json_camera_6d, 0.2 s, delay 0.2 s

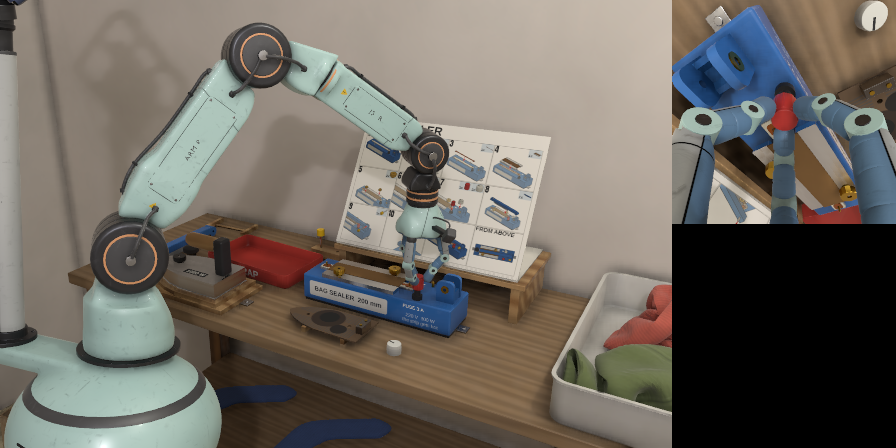R 162 100 1300, 0 93 36, -100 -1 4, 17, tips 0 -16 147, 14 8 146, -15 9 147. Base. Camera 665, -1 -94 -35
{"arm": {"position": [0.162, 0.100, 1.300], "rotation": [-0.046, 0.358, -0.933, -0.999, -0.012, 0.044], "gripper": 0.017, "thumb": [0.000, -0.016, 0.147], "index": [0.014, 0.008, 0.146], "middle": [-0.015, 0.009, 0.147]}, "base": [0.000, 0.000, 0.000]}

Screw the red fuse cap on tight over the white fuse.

{"arm": {"position": [0.162, 0.108, 1.303], "rotation": [-0.046, 0.358, -0.933, -0.999, -0.012, 0.044], "gripper": 0.002, "thumb": [0.000, -0.005, 0.141], "index": [0.001, 0.000, 0.139], "middle": [-0.001, 0.000, 0.138]}, "base": [0.000, 0.000, 0.000]}
